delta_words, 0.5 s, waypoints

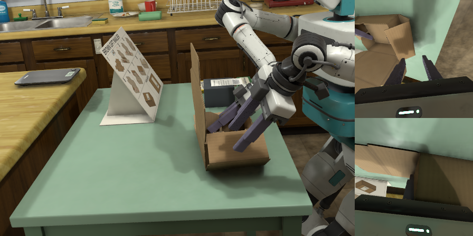R 66 537 1202, -80 60 -6, 7 0 -100, 3. L 105 416 876, -50 80 33, 5 41 -91, 54. Base. Camera 557, -3 38 92, 100 8 0

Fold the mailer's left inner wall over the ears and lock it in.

R right 1 down 13 away 1 ccw 1 tipright 1 close 3 L right 1 down 55 near 4 tipaway 13 cw 4 tipright 6
